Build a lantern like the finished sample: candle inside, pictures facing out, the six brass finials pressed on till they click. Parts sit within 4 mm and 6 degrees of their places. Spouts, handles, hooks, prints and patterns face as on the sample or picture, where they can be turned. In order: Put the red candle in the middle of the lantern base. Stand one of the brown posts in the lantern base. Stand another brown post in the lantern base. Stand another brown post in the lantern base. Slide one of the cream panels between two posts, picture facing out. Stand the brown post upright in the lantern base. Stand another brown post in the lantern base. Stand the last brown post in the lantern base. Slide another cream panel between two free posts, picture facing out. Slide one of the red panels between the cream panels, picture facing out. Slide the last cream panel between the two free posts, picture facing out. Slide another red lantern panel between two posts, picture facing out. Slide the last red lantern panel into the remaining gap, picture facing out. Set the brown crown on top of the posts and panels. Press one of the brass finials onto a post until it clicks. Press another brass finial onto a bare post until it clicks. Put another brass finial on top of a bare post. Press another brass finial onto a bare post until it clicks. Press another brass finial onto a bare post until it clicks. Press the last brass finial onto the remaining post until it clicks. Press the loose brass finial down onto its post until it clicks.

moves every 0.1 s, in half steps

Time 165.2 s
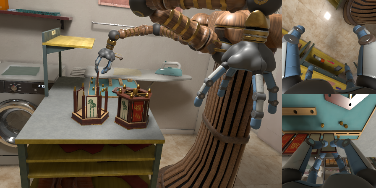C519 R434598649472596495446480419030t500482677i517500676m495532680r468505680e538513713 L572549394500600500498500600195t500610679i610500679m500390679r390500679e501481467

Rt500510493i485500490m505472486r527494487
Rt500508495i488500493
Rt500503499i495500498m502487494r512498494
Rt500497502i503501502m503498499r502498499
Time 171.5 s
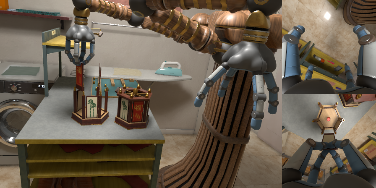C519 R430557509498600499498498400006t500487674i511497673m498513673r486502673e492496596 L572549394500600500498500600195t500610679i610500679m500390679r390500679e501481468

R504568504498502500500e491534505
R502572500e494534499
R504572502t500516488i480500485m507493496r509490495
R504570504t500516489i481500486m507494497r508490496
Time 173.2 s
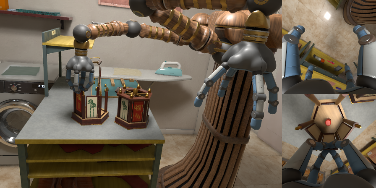C519 R430591509498600498498498400006t500488673i511498673m498514673r486502673e489513599 L572549394500600500498500600195t500610679i610500679m500390679r390500679e501481468

R504516502
R504518502
R502518504
R502516504t500516488i482502487m508495497r507488496
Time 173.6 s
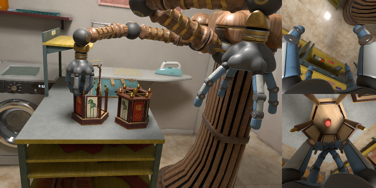C519 R430595509498600498498498400006t500488673i511498673m498514673r486502673e488515599 L572549394500600500498500600195t500610679i610500679m500390679r390500679e501481468

R502510502
hold
R504502502t500518487i482502488m508491495r510488494
Rt500520484i479502485m508487492r514489491
Rt500517488i482502488m504489494r512496493
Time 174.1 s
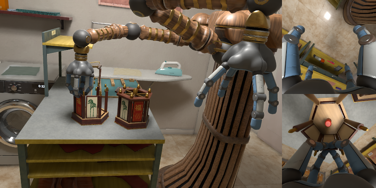C519 R430596509497600498498498400006t500488673i511498673m498514673r486502673e488516599 L572549394500600500498500600195t500610679i610500679m500390679r390500679e501481468

R504500502t500506496i494501496m502496498r504497498
R504498502t500499500i501500500m500501500r499500500
Rt500498500m500502500r498499500
Rt500498500i502500500m501502500r498499500
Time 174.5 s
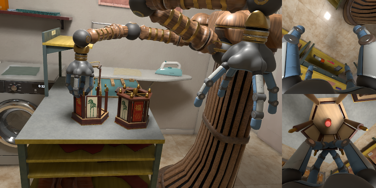C519 R430596509497600498498498400011t500485674i513497673m498516674r484503673e488516599 L572549394500600500498500600195t500610679i610500679m500390679r390500679e501481468

Rt500498500i502500500m501502500r498499500
R504496502m501502500r498499500
R504486502
R502476502
R502470502m500499500e503484488
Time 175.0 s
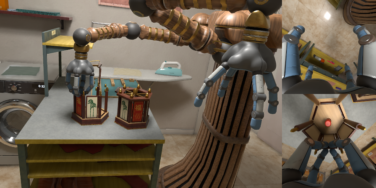C519 R430595509497600498498498400014t500484674i514497673m498517674r482502673e488515599 L572549394500600500498500600195t500610679i610500679m500390679r390500679e501481468

R504466502t500496502i505501502m500503502r498499502
R504466502t500493504i509502504m501506504r495499504
R504468502t500492504i510502504m501508504r493499504
R506462505t500493503i508502504r494499504
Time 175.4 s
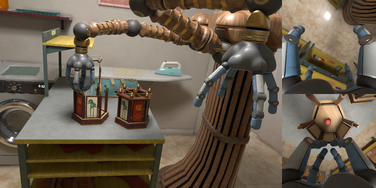C519 R430587509497600498498498400025t500478677i522499676m499522677r478501676e489511599 L572549394500600500498500600195t500610679i610500679m500390679r390500679e501481468

R513460509500502500500m501504501r496499502
R534462522500504500500t500497501i503500501m501503501r497499501e499474528
R555462536500506500500e498468556
R562462559498510502500i501500500m500501501e498464580
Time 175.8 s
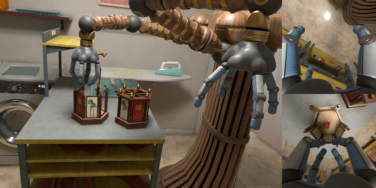C519 R437579513497600498495498400034t500473679i526500678m500526678r473500678e488504608 L572549394500600500498500600195t500610679i610500679m500390679r390500679e501481468

R565464577498510502500
R557468592500510502500
R542474599500512502500e514472602
R527482605498512504500e520474603
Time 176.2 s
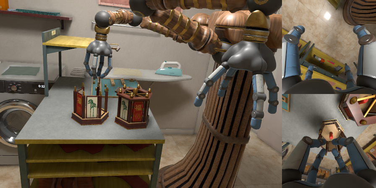C519 R448572532493600497486496401034t500473679i527500678m500527679r473500678e490495632 L572549394500600500498500600195t500610679i610500679m500390679r390500679e501481468

R517486608497512506500e526480603
R509490611499510506500e530484600
R503492613499510506500e532490596
R501496613499510506500e537496594
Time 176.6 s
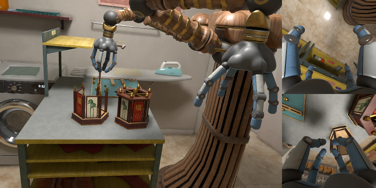C519 R450570556486599496478494403034t500473679i527500678m500527679r473500678e498491656 L572549394500600500498500600195t500610679i610500679m500390679r390500679e501481468

R499498610497510506500e541498591
R497496610497510508500e547496589
R497496610497510508500e552496586
R499496612499510508500e554500582
